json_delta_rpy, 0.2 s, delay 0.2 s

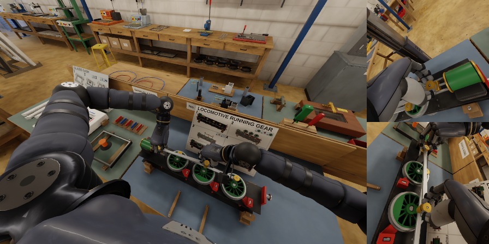R 377 45 181, -1 -1 -100, 25 97 -1, 17, tips 14 31 124, 24 60 125, 7 66 125, -10 43 56, -22 42 51. L 351 286 181, 0 -1 -100, 98 19 0, 18, tips 16 -30 124, 24 -63 125, 6 -63 125, -10 -43 56, -22 -41 51. Base. Camera 120 35 720, 60 30 -74, 45 -89 0

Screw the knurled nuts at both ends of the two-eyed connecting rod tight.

{"right": {"rotation": {"roll": 0.0, "pitch": -0.1, "yaw": -21.1}, "grip": 0.02, "thumb": {"thumb_x": -0.7, "thumb_y": -3.3, "thumb_z": 1.6}, "middle": {"middle_x": -0.6, "middle_y": 1.6, "middle_z": 1.4}}, "left": {"rotation": {"roll": -0.4, "pitch": 0.1, "yaw": -21.3}, "grip": 0.03}}
